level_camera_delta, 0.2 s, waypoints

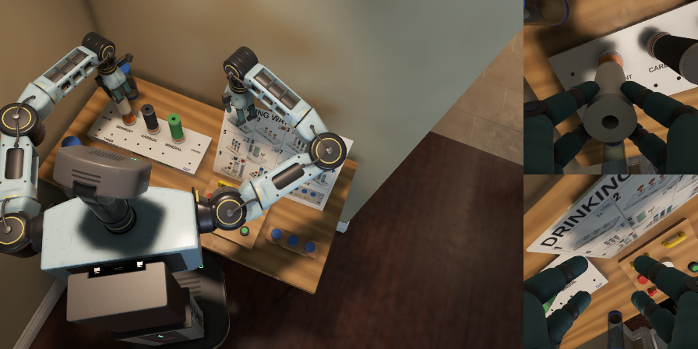R 8 1011 663, 0 100 0, 53 0 -85, 38, tips 19 -27 131, 19 28 131, -19 27 131, -19 -27 131. L -392 1123 790, 0 100 0, 76 0 -65, 17, tips 19 16 131, 19 -17 131, -19 -17 131, -19 16 130. Base. Camera 1322, 7 91 42, 100 -8 0

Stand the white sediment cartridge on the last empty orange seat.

R500500500500500500499t500500500i500500500m500501500 L500507500500500500485t499489497i500516494m500516493r500485495 B500500500
